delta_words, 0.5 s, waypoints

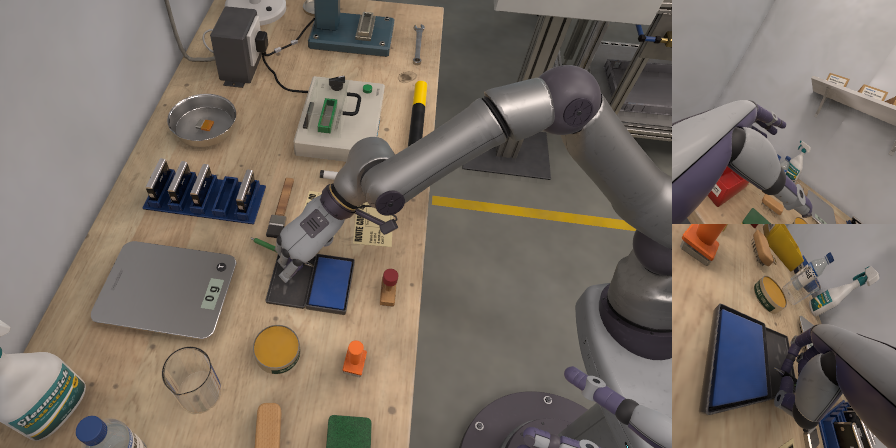R -67 837 527, -26 95 18, -71 -7 -70, 0, tips 17 40 113, 24 59 115, 5 32 89, -11 28 79. L 220 529 164, -77 20 60, 62 40 67, 106, tips 17 12 136, 28 -115 137, 6 -116 138, -18 -116 134. Camera 847, 0 80 59, 100 0 0

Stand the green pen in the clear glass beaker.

R up 28t501503498i499494496m500499492r500500492 L right 0m500500500
